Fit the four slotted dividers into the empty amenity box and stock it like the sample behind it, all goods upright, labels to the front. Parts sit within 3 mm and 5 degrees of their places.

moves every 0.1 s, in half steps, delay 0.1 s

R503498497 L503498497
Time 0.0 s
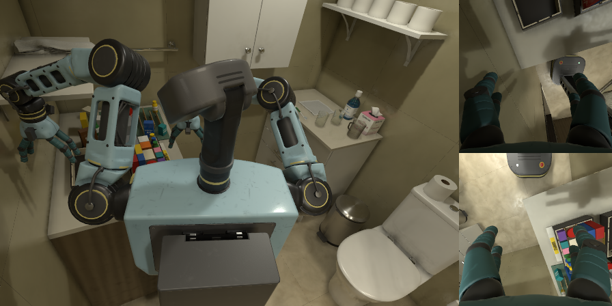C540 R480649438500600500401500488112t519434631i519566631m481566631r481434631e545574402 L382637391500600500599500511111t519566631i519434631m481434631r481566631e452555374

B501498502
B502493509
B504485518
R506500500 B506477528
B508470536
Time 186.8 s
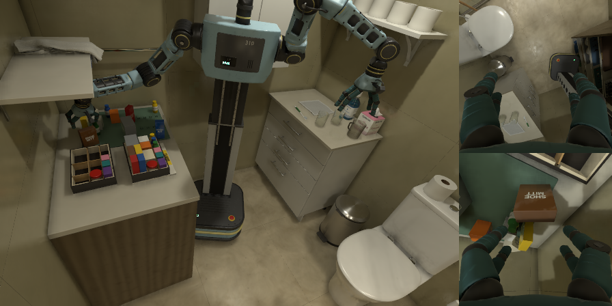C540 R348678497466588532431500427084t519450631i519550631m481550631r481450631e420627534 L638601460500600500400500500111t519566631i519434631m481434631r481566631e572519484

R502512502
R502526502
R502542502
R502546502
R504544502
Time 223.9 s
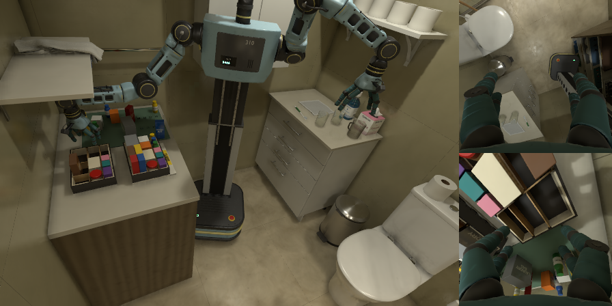C540 R360683474504598517400504501077t518454631i519547631m481547631r481453631e423626504 L638601460500600500400500500111t519566631i519434631m481434631r481566631e572518484

R462488568513416506500
R462486568513416506500
R464486568511416507500
R464486568509416509500
R464488568509416511500
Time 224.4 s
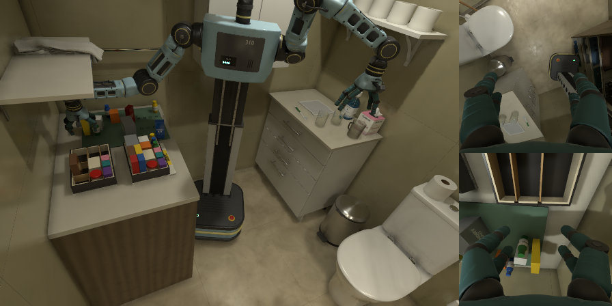C540 R351681487489597524415503447077t518454631i519547631m481547631r481453631e422628516 L638600460500600500400500500111t519566631i519434631m481434631r481566631e571518484

R464488568509418511500
R463486570507418511500
R463486570505416513500
R463486570503416512500
R463486570500416514500
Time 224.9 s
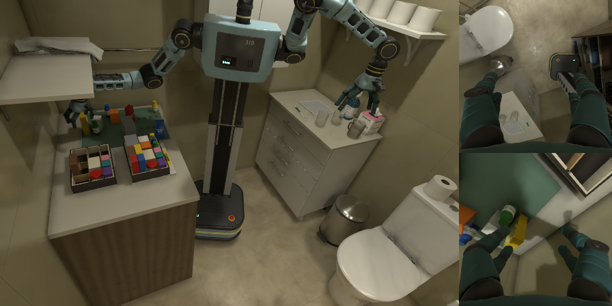C540 R342678502467593513468502405077t518454631i519547631m481547631r481453631e424628540 L638600460500600500400500500111t519566631i519434631m481434631r481566631e571518484

R461486570500418514500
R463488570498420514500
R466492562496428514500
R471496553497440512500
R481506538497458508500
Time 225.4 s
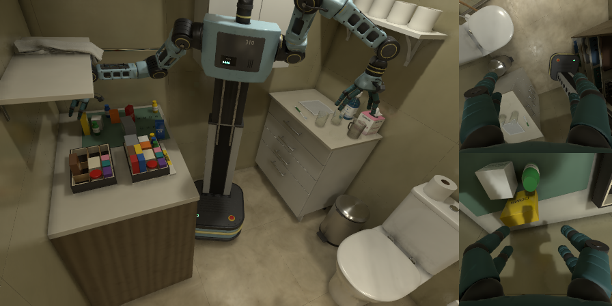C540 R334676515458590491522500402077t518454631i519547631m481547631r481453631e426623553 L638600460500600500400500500111t519566631i519434631m481434631r481566631e572518484

R489512523500474504500
R497512512500488502500
hold
hold
hold
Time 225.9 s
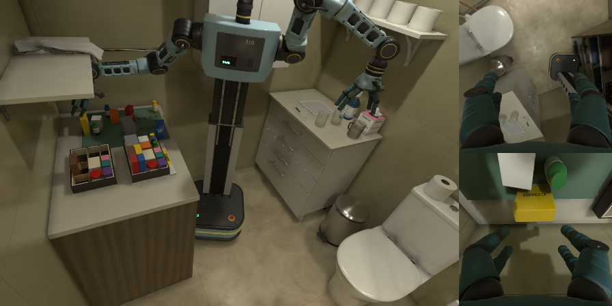C540 R331678520457588481541500409077t518454631i519547631m481547631r481453631e426621556 L638600460500600500400500500111t519566631i519434631m481434631r481566631e572518484

hold
R502510504500496500500t500496500i500504500m500504500r500497500
R502522504498494500500
R502536504498494500500i500503500r500497500
R502542502
R502538502500498502500
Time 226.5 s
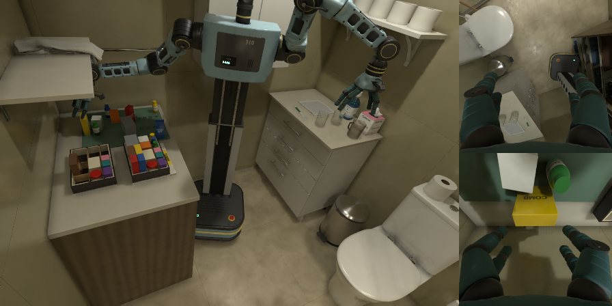C540 R331682520458588479544499410083t518450631i519550631m481550631r481451631e426622555 L638600460500600500400500500111t519566631i519434631m481434631r481566631e571518484

R502528502
R502516502
hold
hold
hold
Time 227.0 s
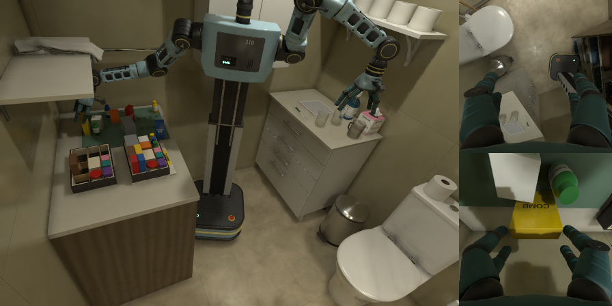C540 R331688520458588479544500410083t518450631i519550631m481550631r481451631e425622554 L638600460500600500400500500111t519566631i519434631m481434631r481566631e571518484

Rt500505500i500495500m500494500r500505500
hold
Rt500505500r500505500
Rt500505500i500495500m500494500r500505500
Rt500505500i500495500m500495500r500505500
Rt500505500i500495500r500505500
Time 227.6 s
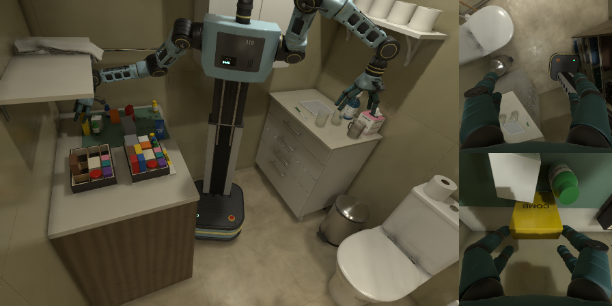C540 R331688520458588479544500410073t518455631i519545631m481544631r481456631e425622554 L638600460500600500400500500111t519566631i519434631m481434631r481566631e571518484

Rt500503500m500496500r500504500
Rt500506500i500490500m500491500r500508500
Rt500508500i500486500m500488500r500511500
hold
R504494500t500511499i500485499m500491499r500509499
